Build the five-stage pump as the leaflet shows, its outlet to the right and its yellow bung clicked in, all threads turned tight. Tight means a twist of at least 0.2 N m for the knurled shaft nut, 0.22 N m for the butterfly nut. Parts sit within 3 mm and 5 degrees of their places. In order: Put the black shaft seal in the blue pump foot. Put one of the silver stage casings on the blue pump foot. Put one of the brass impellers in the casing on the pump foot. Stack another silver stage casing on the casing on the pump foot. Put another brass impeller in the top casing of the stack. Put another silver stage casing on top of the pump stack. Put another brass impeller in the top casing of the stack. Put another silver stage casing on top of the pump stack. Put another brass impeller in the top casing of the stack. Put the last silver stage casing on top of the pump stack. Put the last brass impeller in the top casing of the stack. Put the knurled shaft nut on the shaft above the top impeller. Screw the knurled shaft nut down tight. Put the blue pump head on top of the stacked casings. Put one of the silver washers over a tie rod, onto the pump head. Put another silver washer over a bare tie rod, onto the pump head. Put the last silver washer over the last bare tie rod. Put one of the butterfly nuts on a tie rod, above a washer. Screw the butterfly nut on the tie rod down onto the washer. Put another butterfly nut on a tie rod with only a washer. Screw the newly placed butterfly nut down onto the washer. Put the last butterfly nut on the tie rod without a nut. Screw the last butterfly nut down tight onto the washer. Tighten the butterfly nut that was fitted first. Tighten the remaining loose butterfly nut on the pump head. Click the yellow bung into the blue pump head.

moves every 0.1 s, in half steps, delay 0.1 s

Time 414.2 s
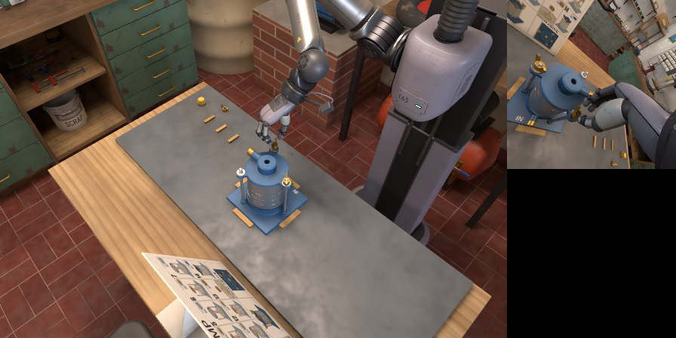C551 R509676412502600501415502447016t512525605i520553606m505553605r492534555e527614498

R502498498498360502500
R500498498498364502500
R498498498498368502500
R498498498496370500500
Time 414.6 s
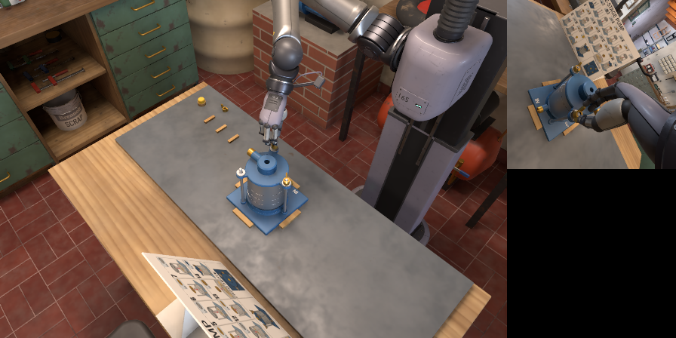C551 R509676412501600502465502406016t512525605i520553606m505553605r492534555e525623507

R498498498496366500500
R500498498496360498500
R504496496496380498500
R506496496496420498500
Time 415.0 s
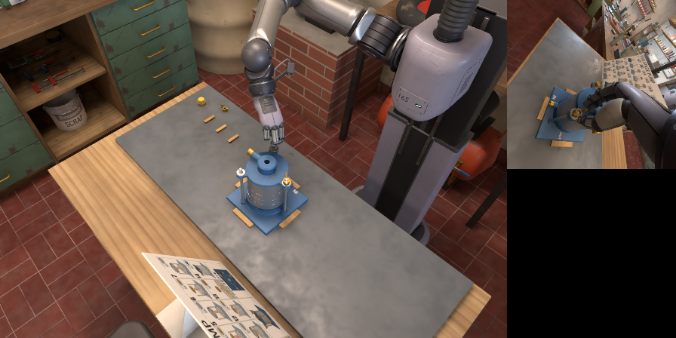C551 R508676413500600502536502407016t512525605i520553606m505553605r492534555e521629504

hold
hold
hold
hold
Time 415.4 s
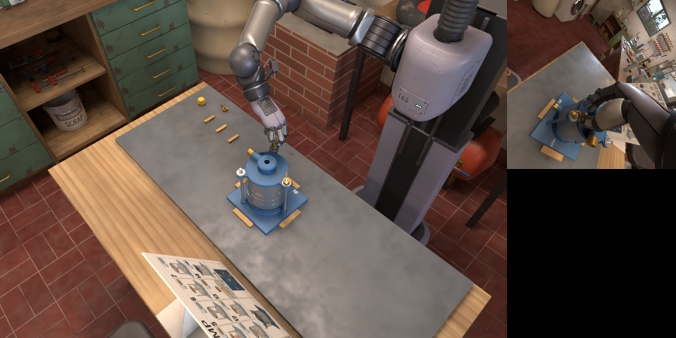C551 R509676412501600501558500419016t512525605i520553606m505553605r492534555e519630498

R500502498
R500516498500500502500
R500530498498508502500
R500530498500546502500
R500518500500590502500e520504556
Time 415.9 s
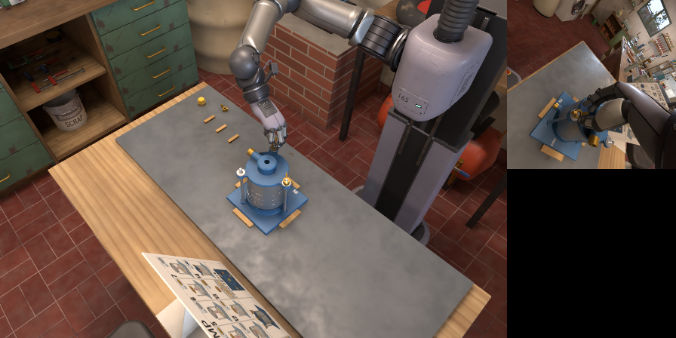C551 R508679412500600500556500417016t512525605i520553606m505554605r492534555e519631499

R502506500500618502500e530484560
R504500500496626500500
R504498500496624500500m501496499
R504496498496622500500m501495499e532434504
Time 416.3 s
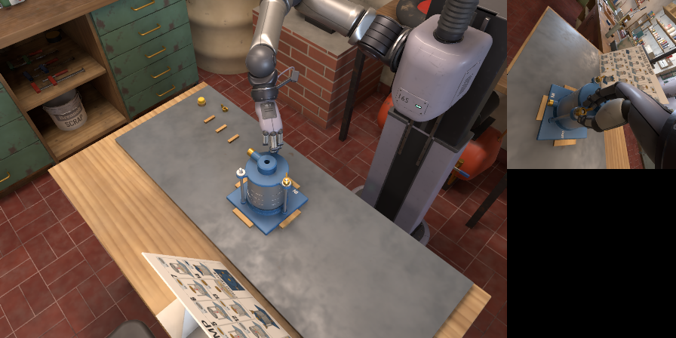C551 R508681412499600502509502400018t512525605i520553606m505557606r492534555e522629505

R506496498498622500500e520442484
R506496498498630502500m500496499e512444460
R506496496498638502500t504501500m500497499
R504496496496646504500t505500499i500500499
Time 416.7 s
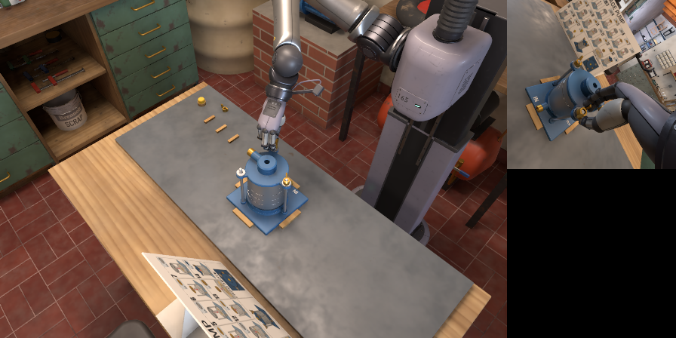C551 R508681412501600502445502416016t509525605i520553606m506553605r492534555e526620504

R504496494496650504500m500499499e520424376
R504496494498652506500t506500499
R504496494500652504500t506501500
R504494494500654504500t505500500i500501500m500501500
